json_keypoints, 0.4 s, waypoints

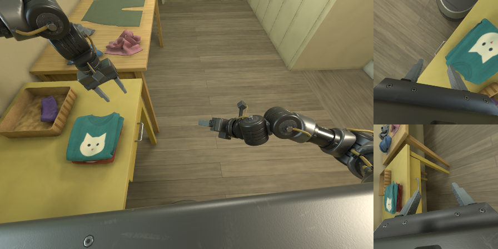R 465 -137 900, 58 47 -67, 8 -85 -53, 78. L 565 219 1011, 0 -21 -98, -34 92 -20, 61. Base. Head -6 57. Camera 119 -7 1455, 54 -5 -84, -10 -100 0
{"right": {"points": [395.2, -192.9, 979.4, 460.8, -95.2, 925.2, 468.9, -178.0, 873.8]}, "left": {"points": [564.9, 244.2, 1128.3, 551.2, 256.4, 1003.1, 578.9, 182.1, 1018.9]}, "base": [0.0, 0.0, 0.000], "head": [-0.100, 1.001]}

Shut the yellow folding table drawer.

{"right": {"points": [392.8, -202.1, 988.6, 459.0, -105.2, 932.3, 467.5, -192.5, 882.5]}, "left": {"points": [564.7, 244.3, 1128.5, 551.0, 256.5, 1003.2, 578.7, 182.3, 1019.0]}, "head": [-0.098, 1.000]}
